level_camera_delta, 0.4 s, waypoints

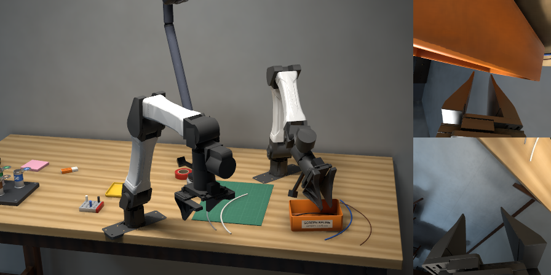R -49 796 1548, 1 100 -1, 81 0 59, 75. L 332 882 1737, 39 51 -77, 89 1 46, 32. Camera 952, -1 35 94, 100 3 0

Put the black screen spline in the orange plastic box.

R500500500 L485446527500503499537
